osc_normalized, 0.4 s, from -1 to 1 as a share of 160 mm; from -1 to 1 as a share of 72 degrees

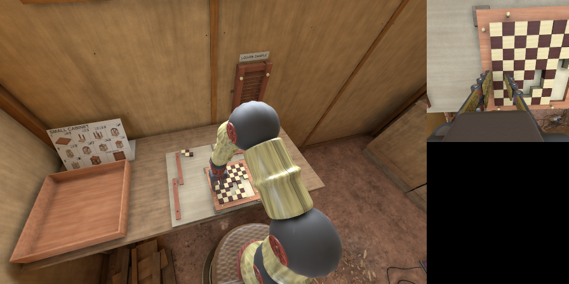R 443 82 64, 0 0 -100, 8 -100 0, 34. Base. Camera 53 179 969, 62 -11 -77, -18 -98 0

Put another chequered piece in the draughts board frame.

[0.201, 0.104, 0.078, 0.002, 0.000, 0.122, 0.40, 0.000, 0.000, 0.000]
